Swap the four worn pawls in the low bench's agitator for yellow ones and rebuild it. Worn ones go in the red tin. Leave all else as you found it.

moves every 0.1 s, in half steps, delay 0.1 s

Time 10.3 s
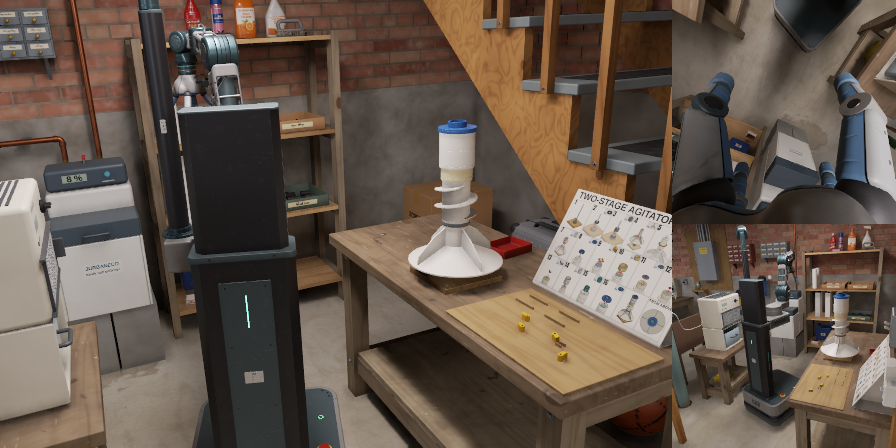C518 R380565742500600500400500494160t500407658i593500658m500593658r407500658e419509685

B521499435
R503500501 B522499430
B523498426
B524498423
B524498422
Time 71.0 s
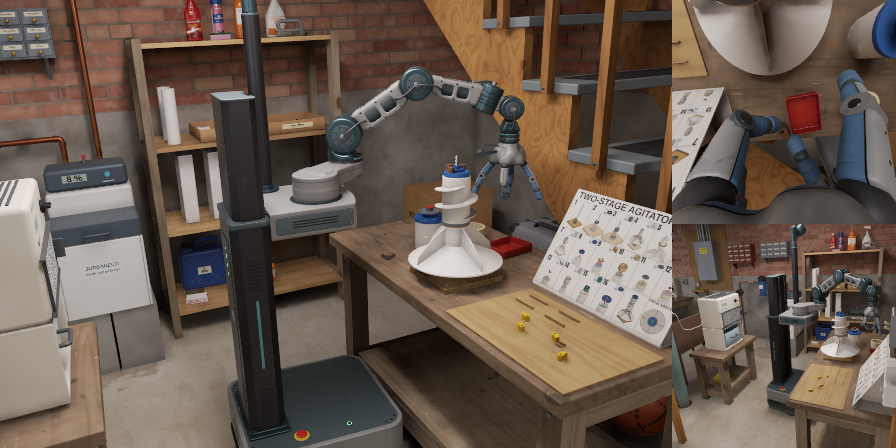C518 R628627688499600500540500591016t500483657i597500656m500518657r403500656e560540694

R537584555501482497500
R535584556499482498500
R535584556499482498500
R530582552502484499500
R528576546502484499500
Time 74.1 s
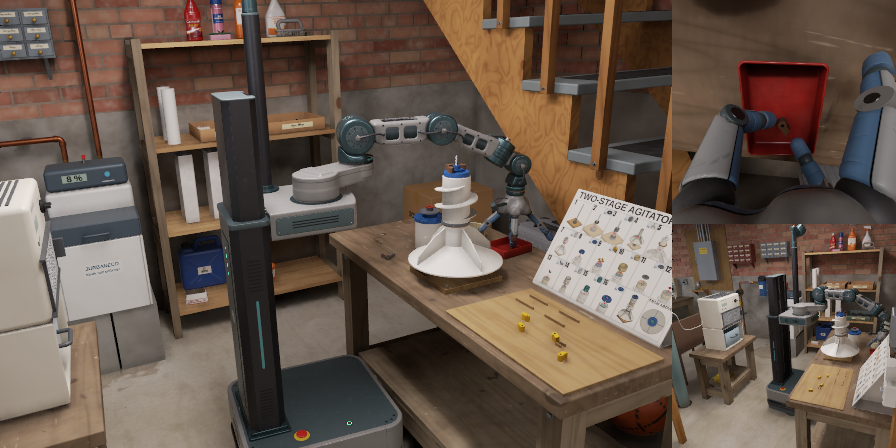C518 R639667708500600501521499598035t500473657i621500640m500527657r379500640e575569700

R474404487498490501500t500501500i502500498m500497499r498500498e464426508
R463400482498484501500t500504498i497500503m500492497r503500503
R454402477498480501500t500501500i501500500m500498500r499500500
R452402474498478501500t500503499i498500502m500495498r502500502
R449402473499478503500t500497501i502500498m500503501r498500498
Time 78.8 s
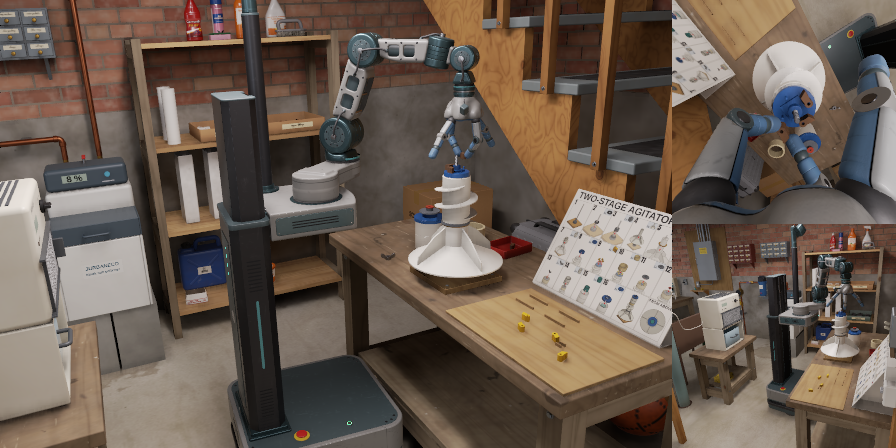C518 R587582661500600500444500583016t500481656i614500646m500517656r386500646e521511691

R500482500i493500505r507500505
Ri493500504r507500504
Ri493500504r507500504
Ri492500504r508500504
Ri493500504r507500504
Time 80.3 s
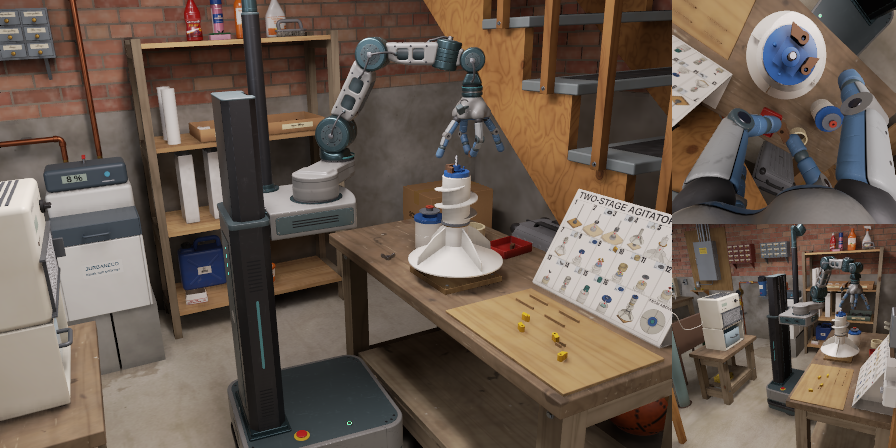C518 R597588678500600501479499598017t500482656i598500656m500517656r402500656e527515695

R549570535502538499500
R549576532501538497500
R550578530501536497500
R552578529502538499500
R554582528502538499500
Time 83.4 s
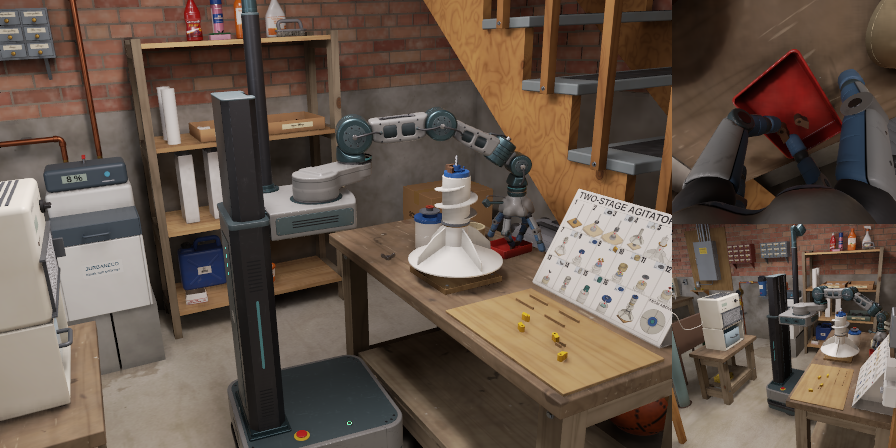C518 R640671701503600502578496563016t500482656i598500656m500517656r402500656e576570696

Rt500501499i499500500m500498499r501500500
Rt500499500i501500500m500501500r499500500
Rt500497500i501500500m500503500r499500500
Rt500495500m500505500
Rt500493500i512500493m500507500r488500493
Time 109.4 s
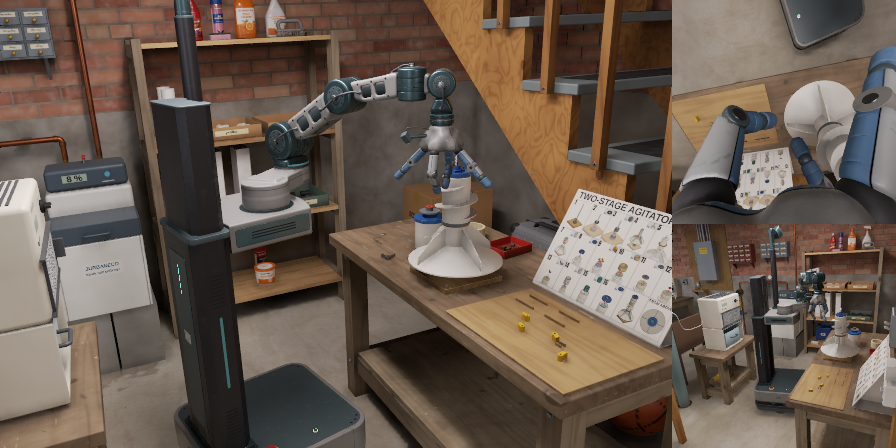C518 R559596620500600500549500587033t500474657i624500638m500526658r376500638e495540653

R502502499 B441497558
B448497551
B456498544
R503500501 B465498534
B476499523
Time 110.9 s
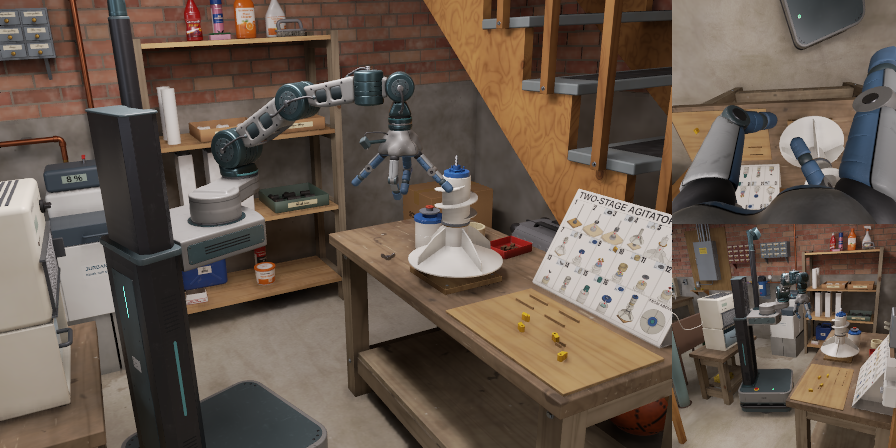C518 R536597602500600500544500590033t500474657i624500638m500526658r376500638e474540631

B500500428
R499500498 B500499425
R499500498 B500499422
B499499420
B499499420
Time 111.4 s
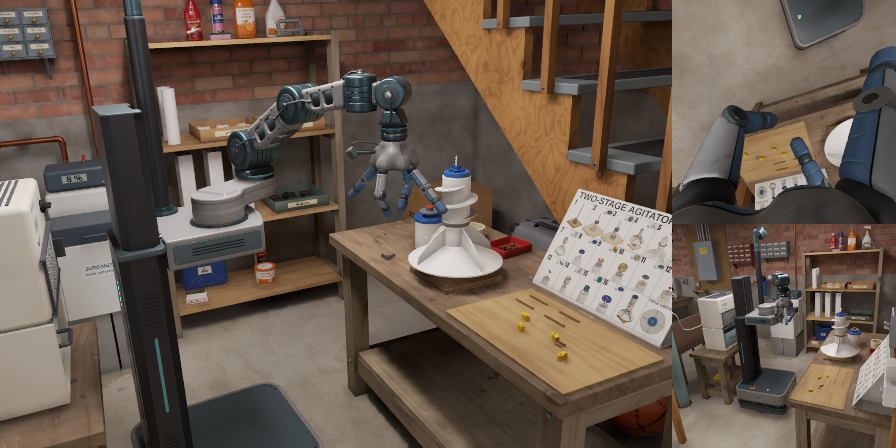C518 R527597564500600500568500573033t500474657i624500638m500526658r376500638e475540610

B500499421
B500499423
B500499427
B499499432
B499499438
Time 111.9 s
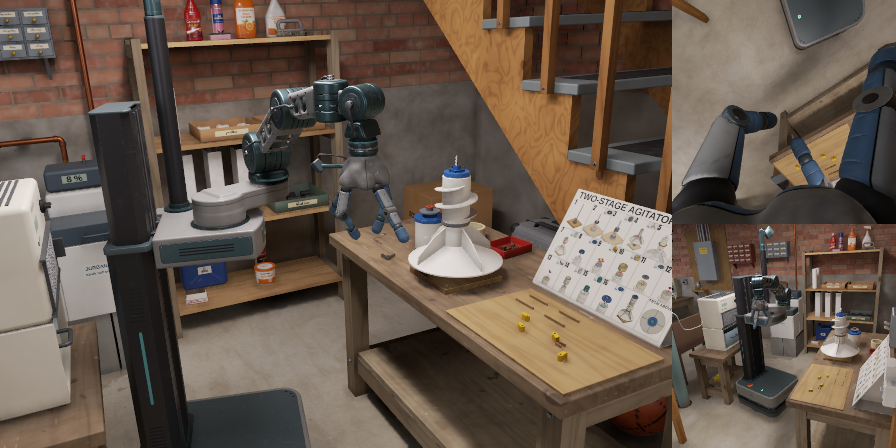C518 R507597530500600500586500551033t500474657i624500638m500526658r376500638e471540589

B500499444
B500499452
R503500501 B499499461
B499499470
B500499478
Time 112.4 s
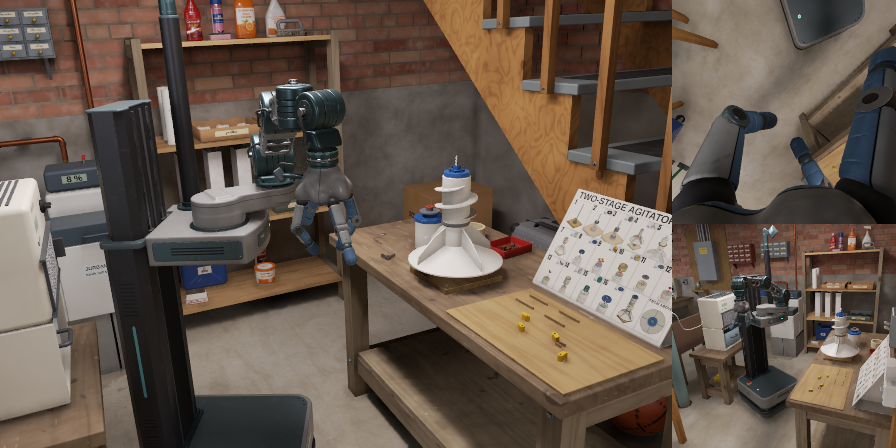C518 R489597512500600500594500534033t500474657i624500638m500526658r376500638e465540577

R501500502 B500499488
R502500504
hold
hold
hold
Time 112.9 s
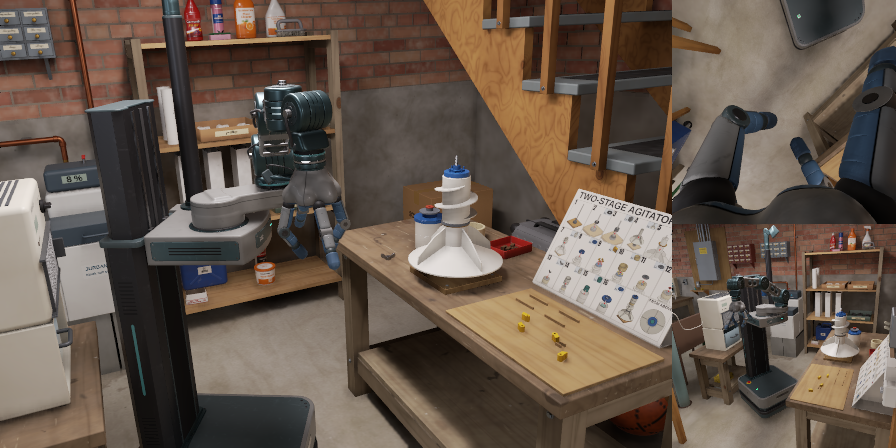C518 R486597510500600500595500531033t500474657i624500638m500526658r376500638e464540576

B502500502
B510500509
B521500521
B533501538
R506500503 B543503553
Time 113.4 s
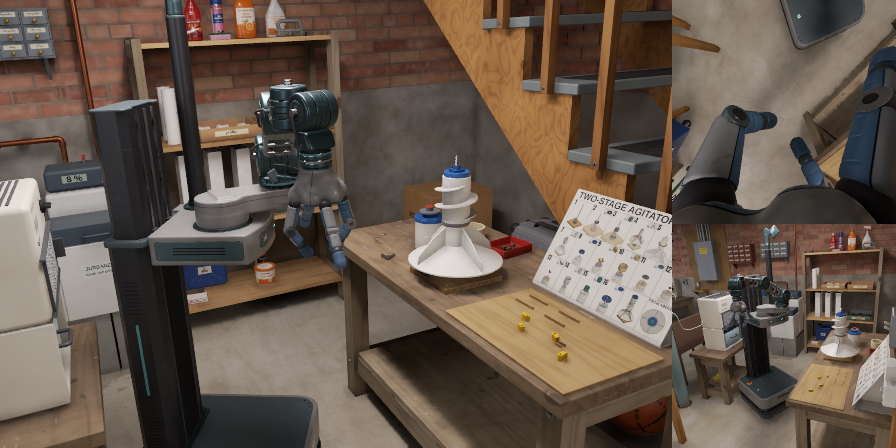C518 R491597510501600500595499531033t500474657i624500638m500526658r376500638e469540577

B551504560
B557505563
B562505566
R503500501 B565506567
B565506565
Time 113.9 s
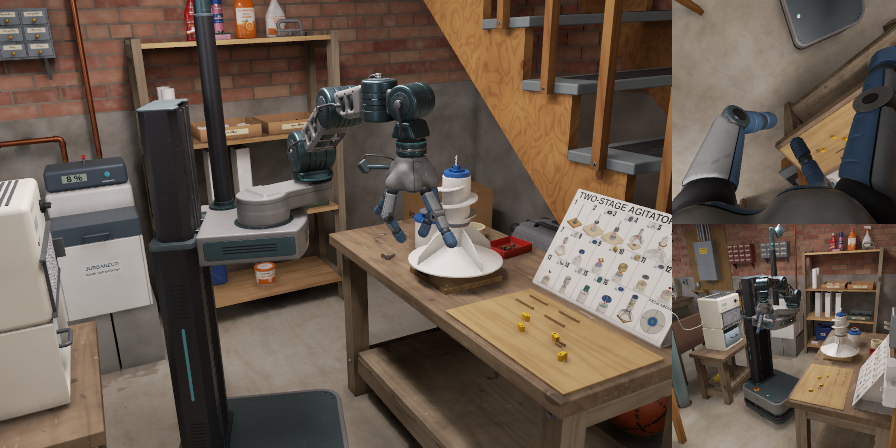C518 R546597534500600500585500553033t500474657i624500638m500526658r376500638e513540596

B562506561
B557505554
B551504546
B542503537
B532503528
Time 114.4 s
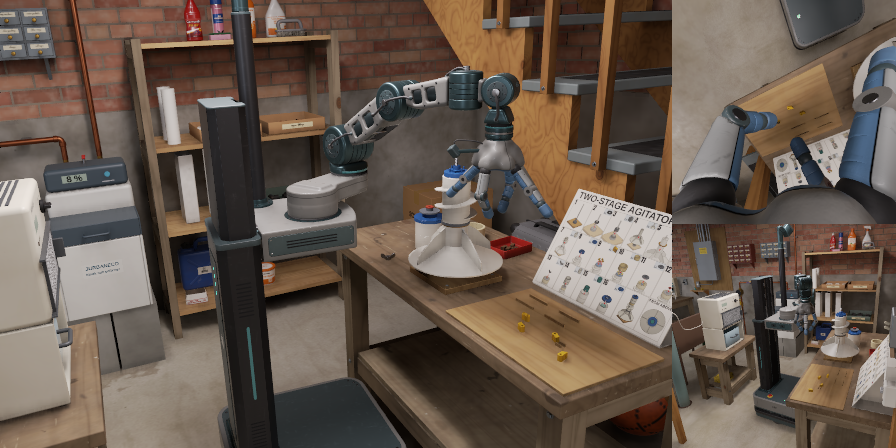C518 R592597567500600500571500570033t500474657i624500638m500526658r376500638e544540619

R495498498 B521502517
R495500496
hold
hold
hold
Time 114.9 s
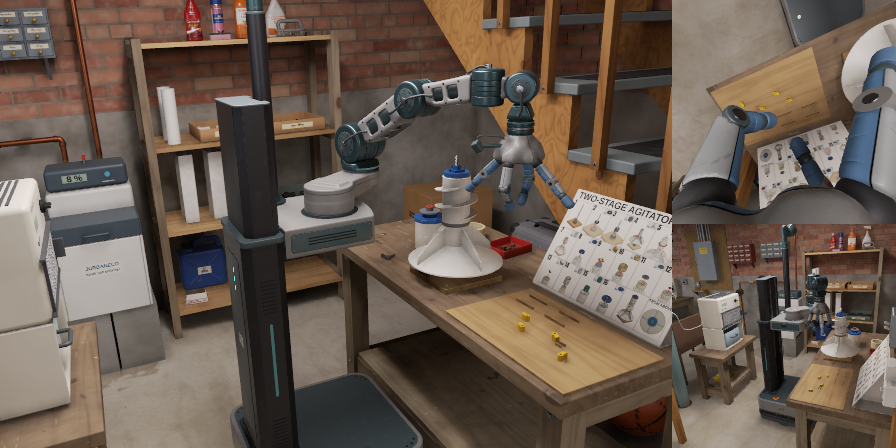C518 R600597574500600500569500572033t500474657i624500638m500526658r376500638e549540623

hold
hold
hold
hold
hold
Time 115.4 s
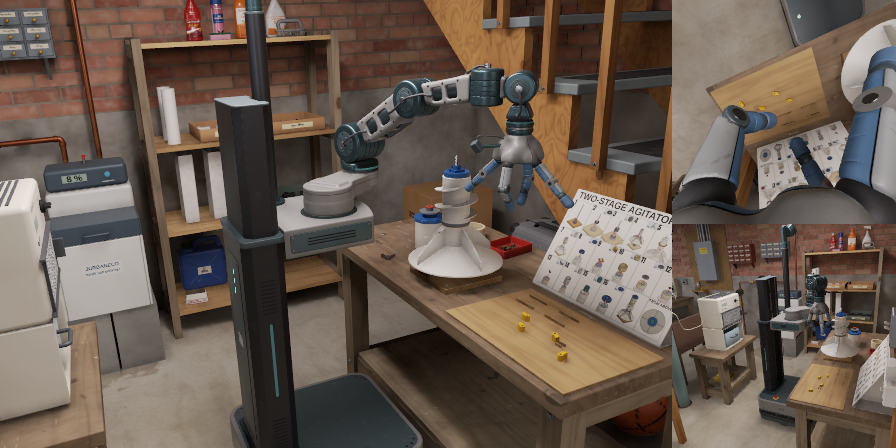C518 R600597575500600500568500573033t500474657i624500638m500526658r376500638e549540623

hold
R503516489 B500500500
R510534476
R516556459
R521570447
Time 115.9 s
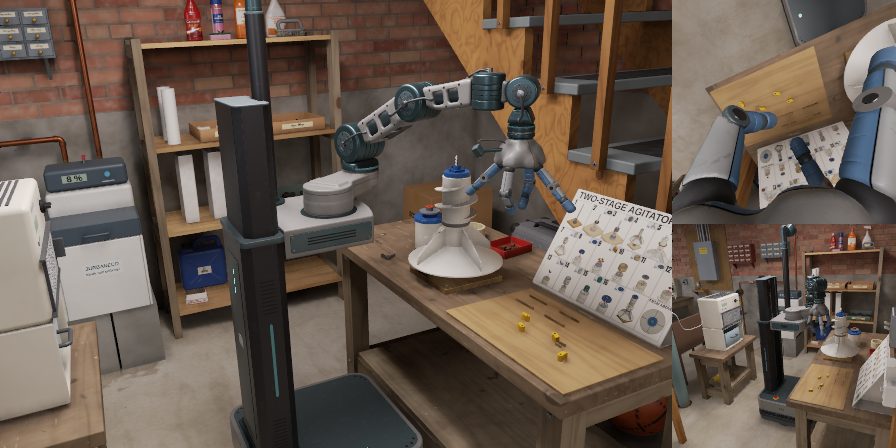C518 R602602572500600500568500573033t500474657i624500638m500526658r376500638e552547619

R523582442
R524586439
R526588438
R526588436
R525588436
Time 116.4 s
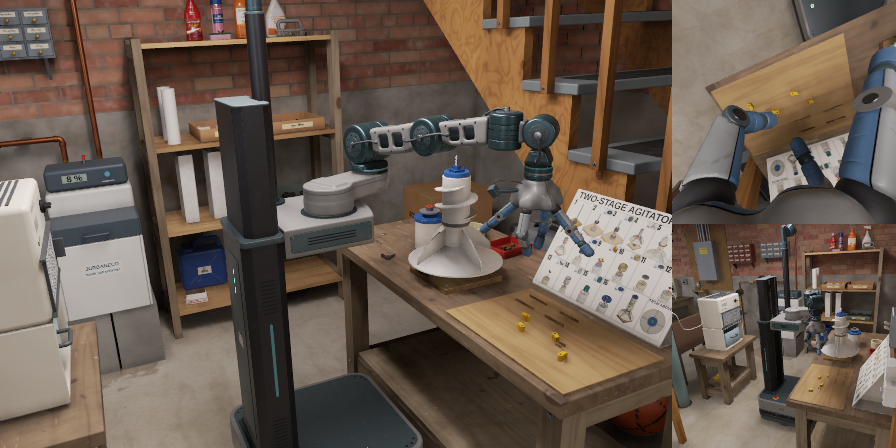C518 R608624556499600501568500573033t500474657i624500638m500526658r376500638e561569605

R524584439
R521564455e523564476
R512544468e523530501
R509532479e521510505
R508528477e512506493
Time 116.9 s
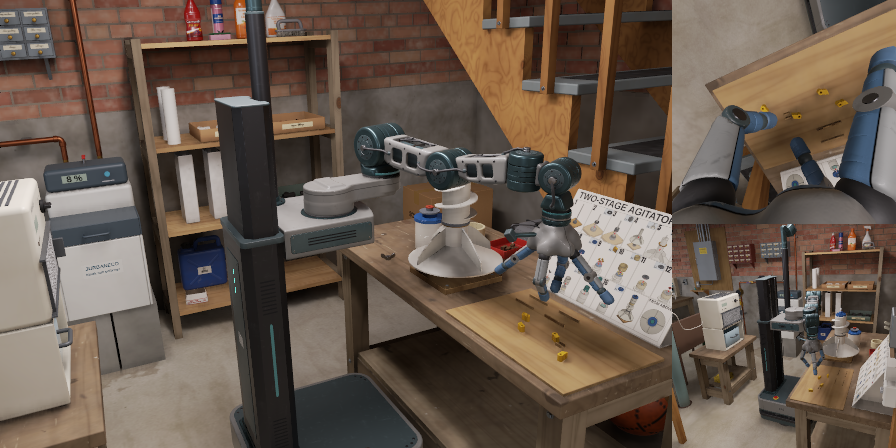C518 R613642543500600501568499573033t500474657i624500638m500526658r376500638e568581598

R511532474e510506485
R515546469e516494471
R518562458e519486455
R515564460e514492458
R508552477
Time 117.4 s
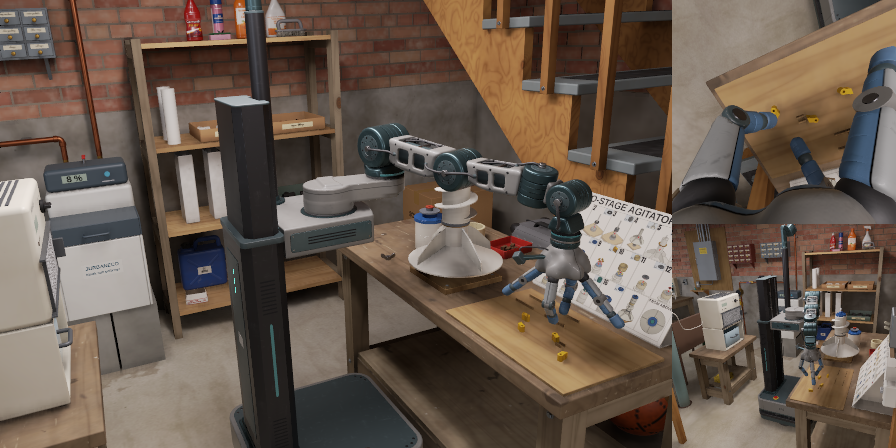C518 R617654534499600501568500573033t500474657i624500638m500526658r376500638e572580588

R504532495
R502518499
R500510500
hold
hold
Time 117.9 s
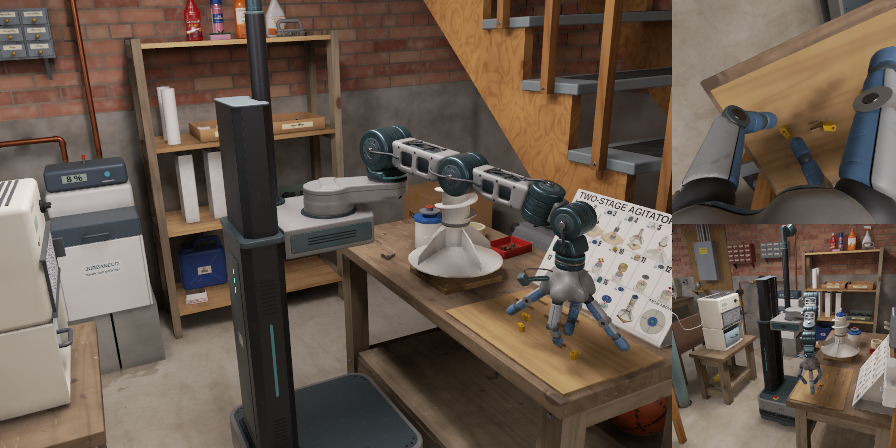C518 R617661533500600500568500573033t500474657i624500638m500526658r376500638e572582587

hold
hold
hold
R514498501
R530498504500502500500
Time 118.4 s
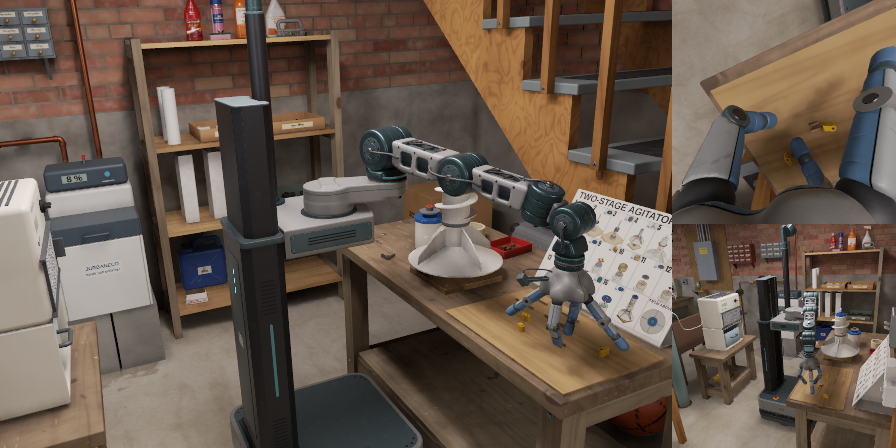C518 R618661533500600500568500573033t500474657i624500638m500526658r376500638e573582587

R544500506500504500500
R550500504500506500500
R545500503500506500500
R533500502499504498500
R521500505499502498500
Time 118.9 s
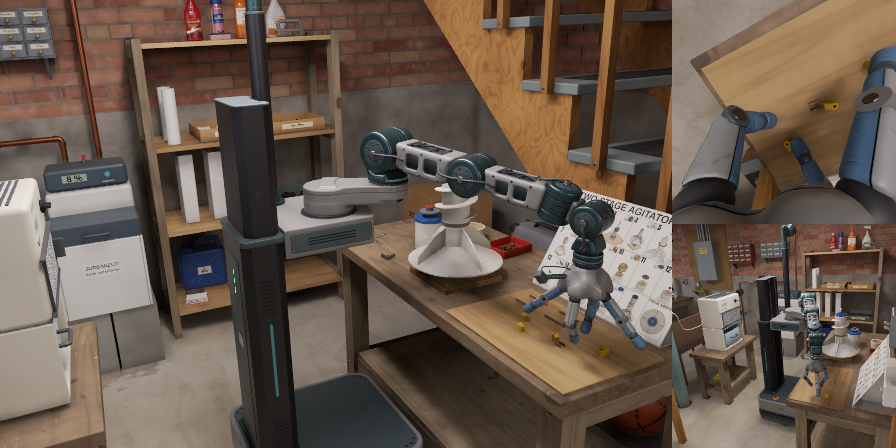C518 R629661534499600500571500570033t500474657i624500638m500526658r376500638e578582583

R513500502
hold
hold
hold
hold
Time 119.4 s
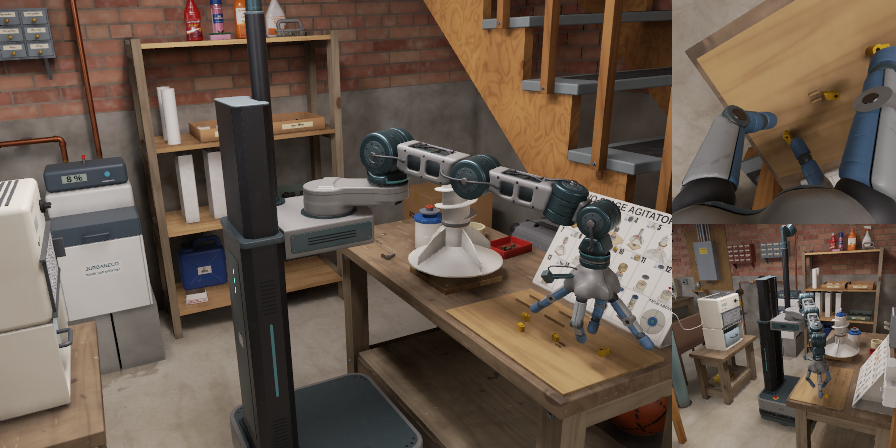C518 R631661534500600500572500570033t500474657i624500638m500526658r376500638e579583582

hold
B501500500
B507500500
B516500500
R504500503 B520500498
B513500497
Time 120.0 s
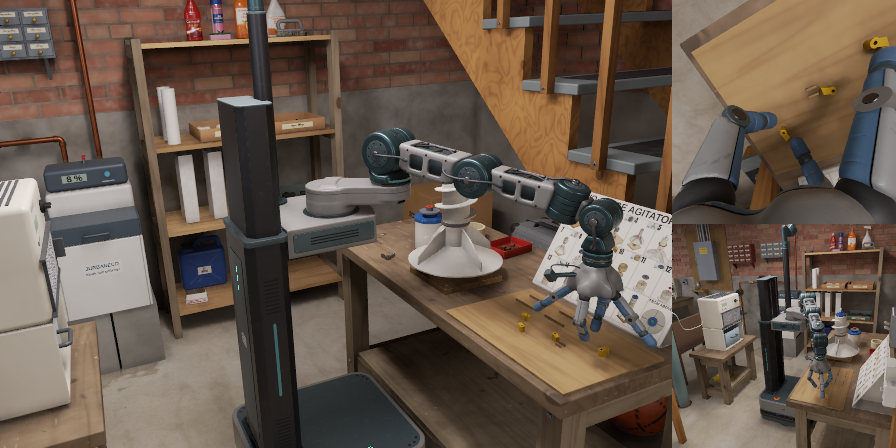C518 R636661537500600500571500570033t500474657i624500638m500526658r376500638e584583585

hold
hold
hold
hold
hold
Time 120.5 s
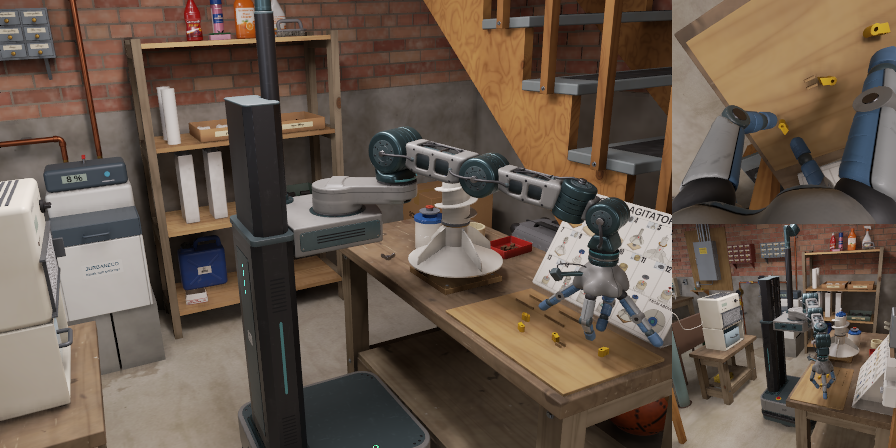C518 R637661537500600500572500570033t500474657i624500638m500526658r376500638e585583585

hold
hold
B500500500
R500498500
Re501506502
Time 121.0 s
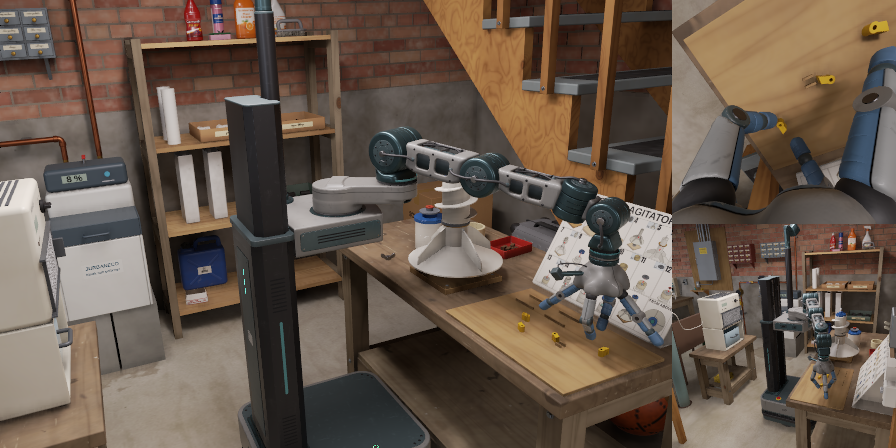C518 R637661537500600500572500570033t500474657i624500638m500526658r376500638e585583585

hold
Re500514504
Re500518504
Re500522504
Re500520504
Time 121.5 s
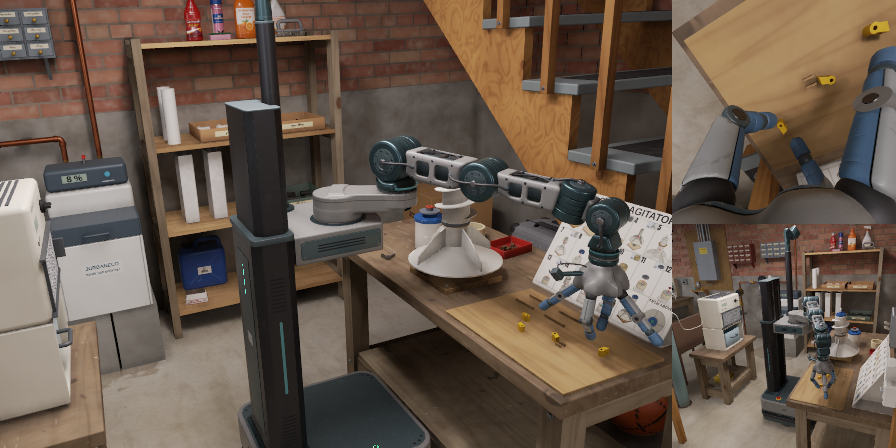C518 R637661537500600500572500570033t500474657i624500638m500526658r376500638e585587586

Re500520504
Re499518503
Re501520502
Re500520500
Re501516497
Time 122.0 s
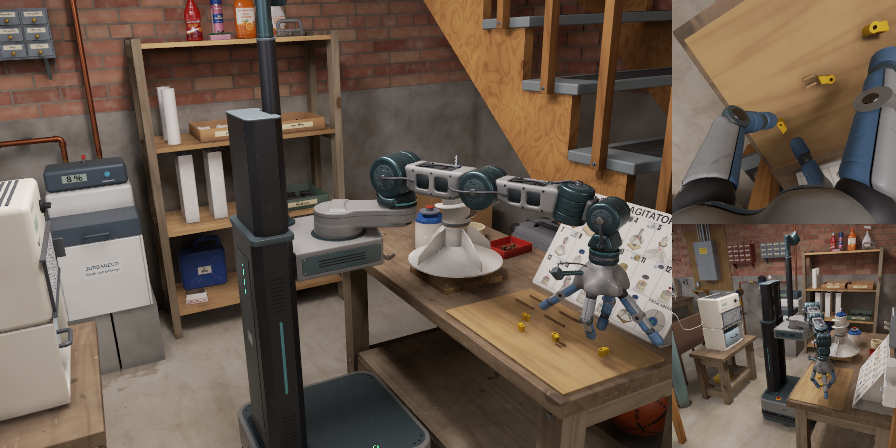C518 R637661537500600500572500570033t500474657i624500638m500526658r376500638e585592586

hold
R498502501e500510500
Re502512499
hold
hold
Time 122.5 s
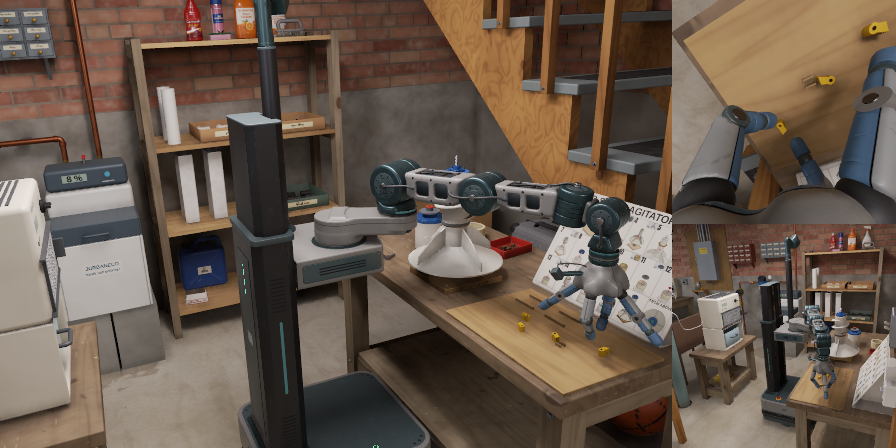C518 R637661537500600500572500570033t500474657i624500638m500526658r376500638e585595586

hold
hold
R508500498500506500500
R516502496500512500500
R520502496500514500500
R519500497500512500500
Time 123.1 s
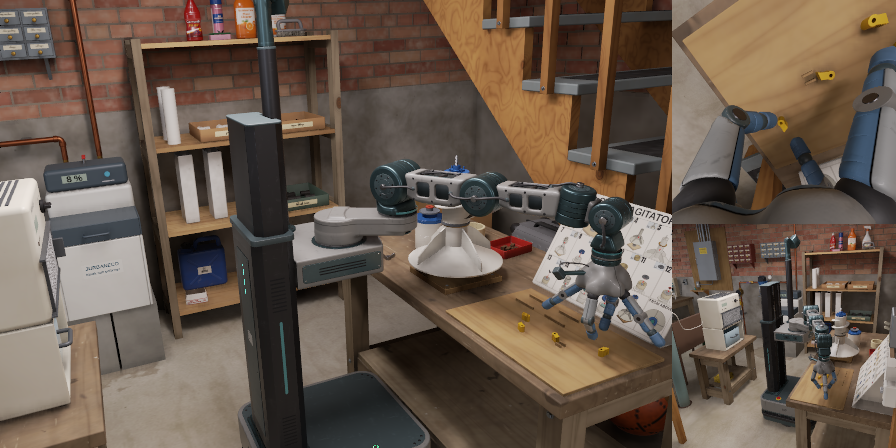C518 R639661536500600500576500565033t500474657i624500638m500526658r376500638e586595584

R512500498500508500500
R507502496500506500500
hold
hold
hold
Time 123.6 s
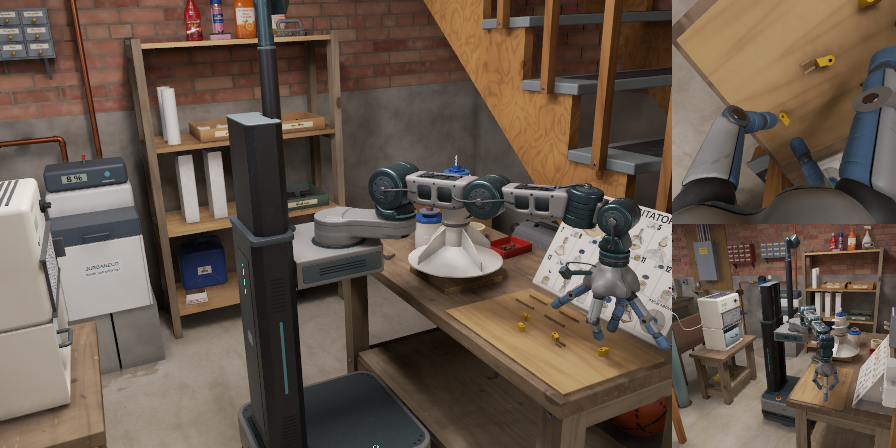C518 R642661536499600500580501561033t500474657i624500638m500526658r376500638e586595581

hold
hold
R501514502
R501530502
R501544502
R500546500
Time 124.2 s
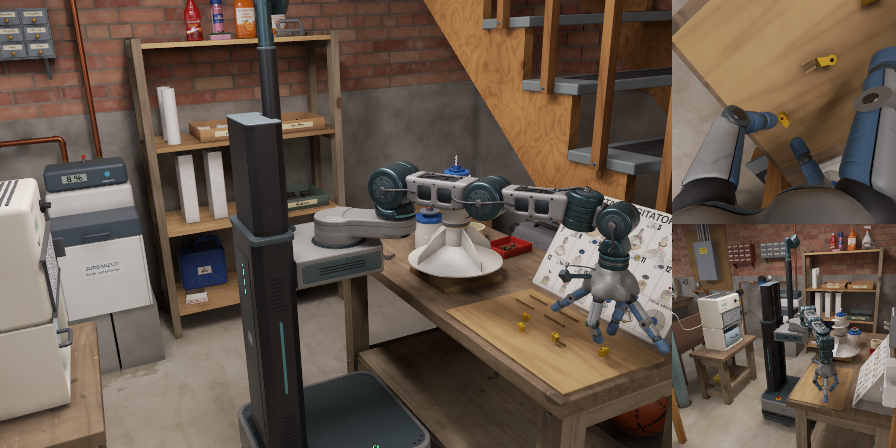C518 R642664536499600500580500561033t500474657i624500638m500526658r376500638e586597581

R500536500499498498500
R500524500t500506500m500494500
R503512501t500502499m500497499
R500506500t500505498i497500502m500492497r502500501
Rt500505500i499500500m500495500r500500499
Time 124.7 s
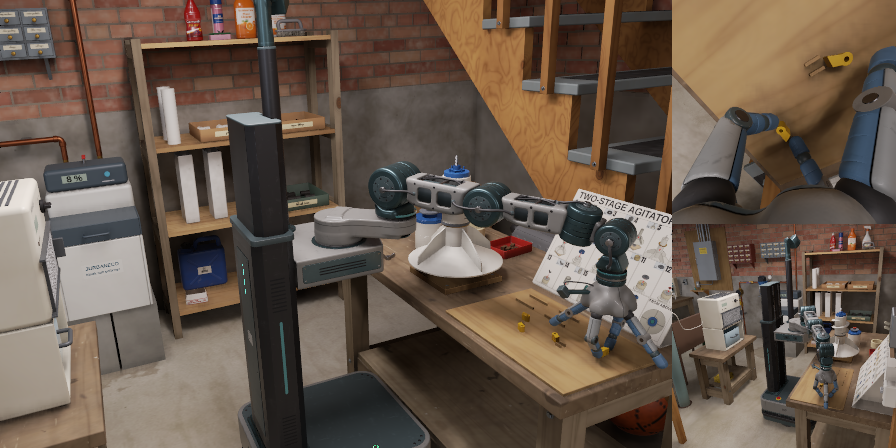C518 R642673536500600500579500561026t500478657i624500638m500523657r376500638e586600581

Rt500503501i501500499m500497501r499500499
Rt500500501m500501501
R500498500t500500499i500500501m500497498r500500501
R500484500t500504497i496500504m500493496r505500504
R500470500t500508496i493500506m500487494r507500506
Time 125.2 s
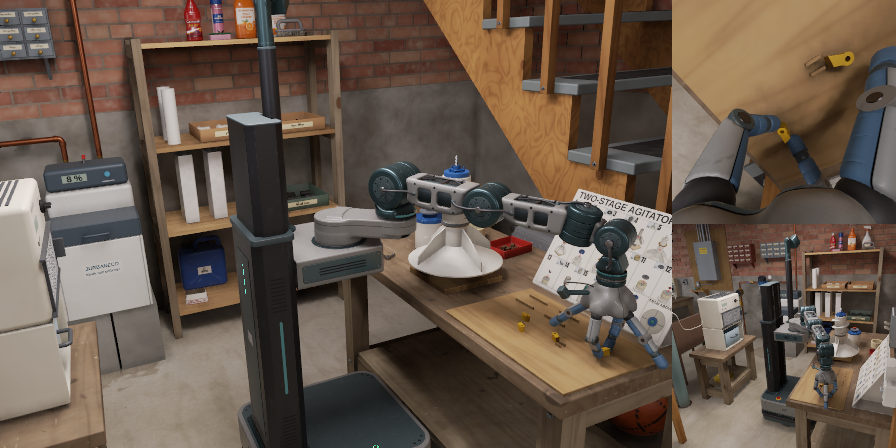C518 R642672536500600500579500561019t500480657i624500638m500519657r376500638e586599582

R500466500i493500506m500489495r507500506e502490499
R500468500i493500505m500490496r507500505
R500478500i493500505r507500505
R500486500i493500505r507500505
Rt500506498i493500505r507500505
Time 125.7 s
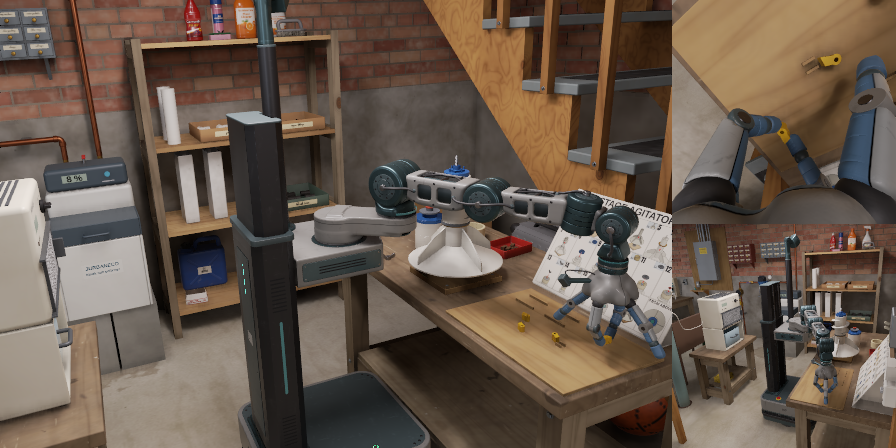C518 R642665536500600500579500561017t500482656i613500647m500518656r387500647e586597582

Ri493500505m500489495r507500505
Ri493500504r507500504
Ri495500503r507500504
R500498500
R500490500t500507497i496500502m500490495r505500502
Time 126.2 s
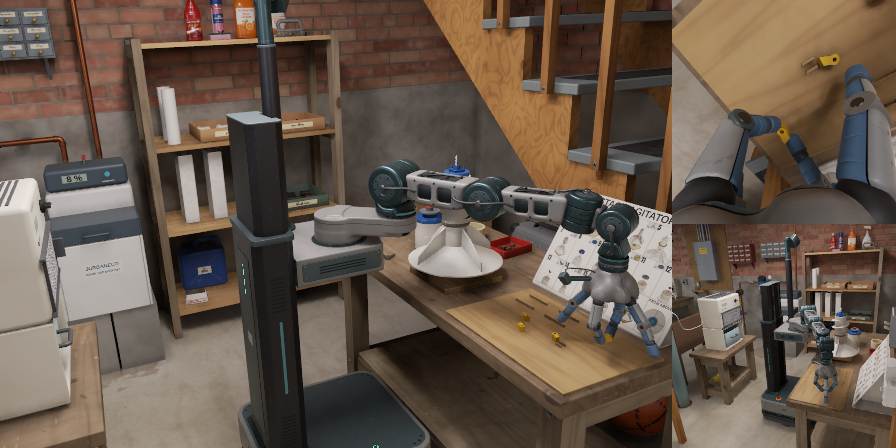C518 R642664536500600500579500561016t500482657i604500653m500517656r397500653e586596582

R500476500e499480498
R498460501r503500501e499462498
R500448500i497500501r502500501e499450498
R500450500e499450498
R500452500i497500501e499452498
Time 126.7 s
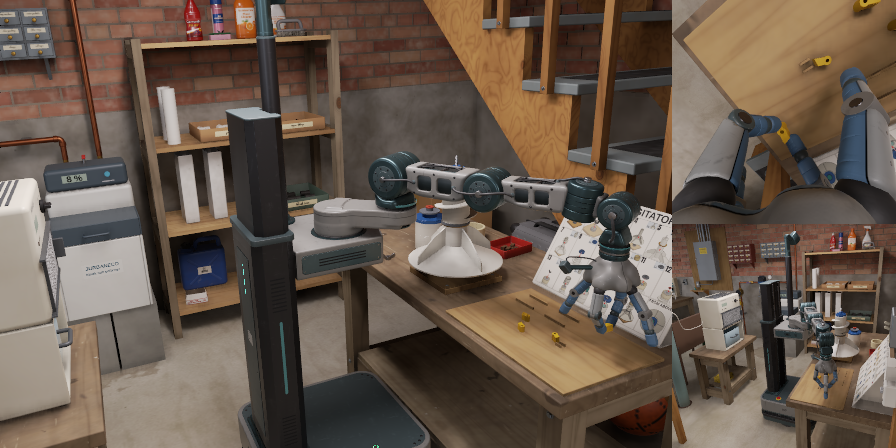C518 R642655536500600500579500561016t500482657i599500655m500517656r402500655e586587582

R500454500e499454498
R500454500e500454500
R500458500e500456500
R500470500e499464498
R500486500
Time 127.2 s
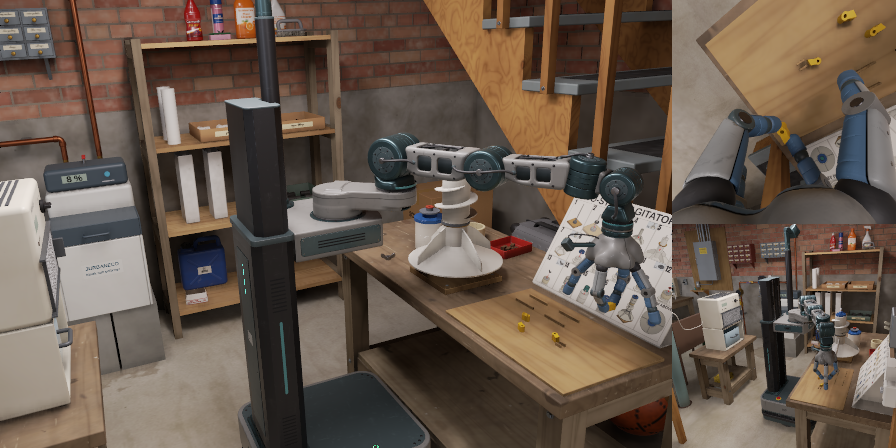C518 R642644536500600500579500561016t500482657i597500656m500517656r402500656e586577582

hold
hold
hold
hold
R489486513e499480523
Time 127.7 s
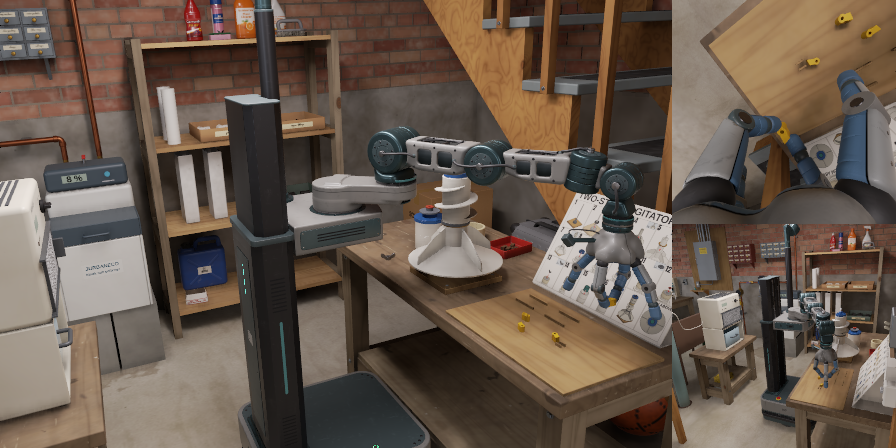C518 R642642536500600500579500561016t500482657i597500656m500517656r403500656e586574582

R477472529e496458548
R461454549500498500500e486442567
R447444558
R440438565501498502500
R440434569501496502500
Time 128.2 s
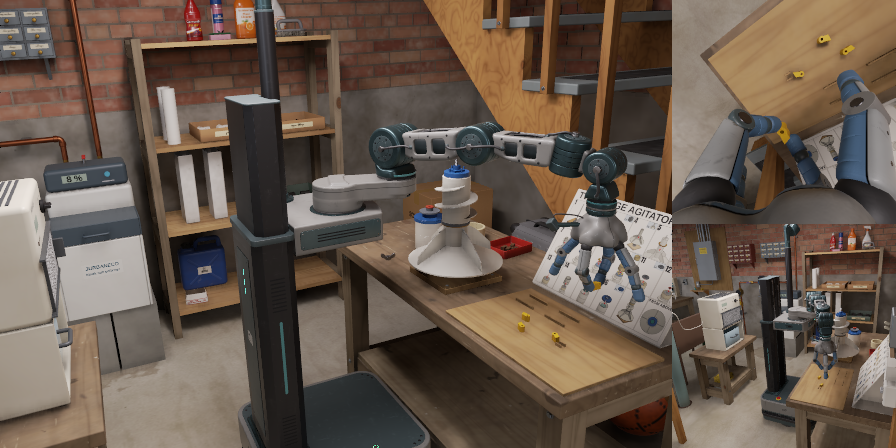C518 R633632546501600500578499562016t500482657i597500656m500517656r403500656e580560599

R441436571
R440436574499496503500
R442436577
R445438578502498504500e446450573
R447440579502496504500e447456570
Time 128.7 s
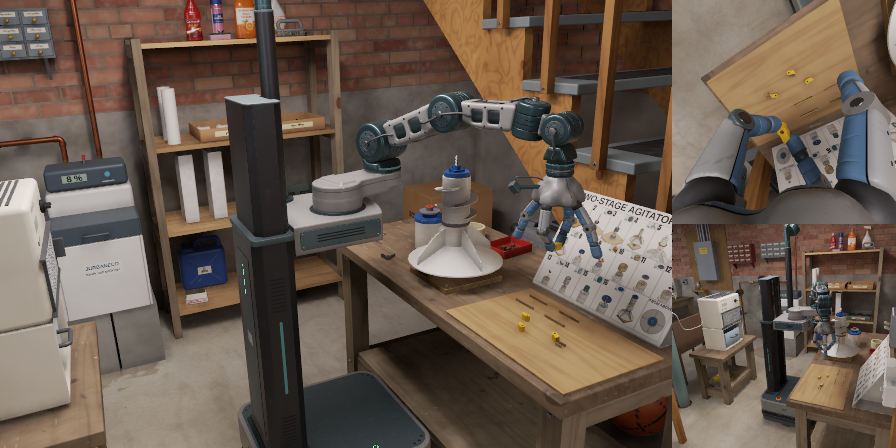C518 R617615566501600499576499564016t500482657i597500656m500517656r403500656e566545620

R448442581
R449442582501496502500
R450444584
R452444588501496502500
R456446590
